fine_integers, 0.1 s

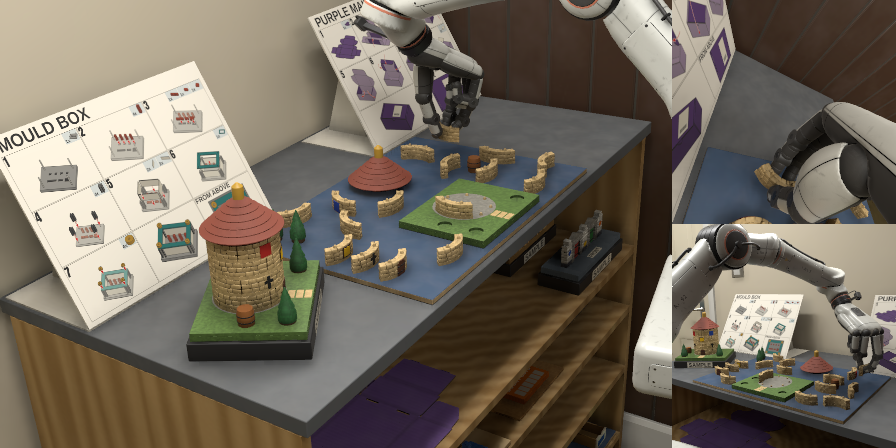R 639 -344 66, 1 0 -100, -52 -85 -1, 10, tips 21 50 176, 34 81 178, 9 83 178, -14 58 84, -30 57 75. Base. Camera 31 1316 708, 41 -80 -43, -90 -43 -6
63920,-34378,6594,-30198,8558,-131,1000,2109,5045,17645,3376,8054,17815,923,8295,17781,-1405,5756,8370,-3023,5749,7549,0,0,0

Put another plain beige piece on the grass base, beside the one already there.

62455,-29695,7900,-28993,12052,-119,0,2233,6292,17268,3254,7388,17600,832,7670,17486,-1464,5857,8070,-3004,5830,7330,-3,-4,0
